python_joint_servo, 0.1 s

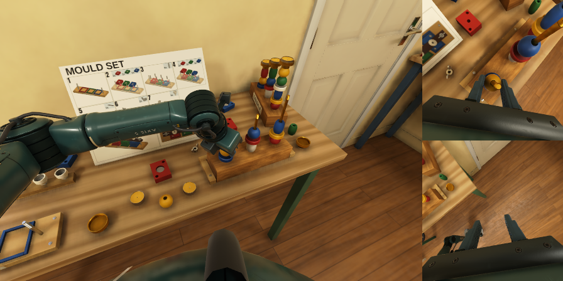R joints 117 83 -92 89 -89 101 6, 423 -522 301, 25 0 -97, 0 -100 0, 51. L joints 72 21 -81 100 -124 75 43, 497 -16 92, 36 -26 -89, -57 -82 1, 34. Torso joints 420. Base. Camera 111 4 501, 71 4 -70, 5 -100 0
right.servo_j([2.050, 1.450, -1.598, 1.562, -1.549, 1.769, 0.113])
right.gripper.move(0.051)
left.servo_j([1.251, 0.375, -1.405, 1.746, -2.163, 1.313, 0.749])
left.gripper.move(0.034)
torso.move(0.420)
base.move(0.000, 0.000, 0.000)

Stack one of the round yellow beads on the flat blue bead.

left.gripper.move(0.051)
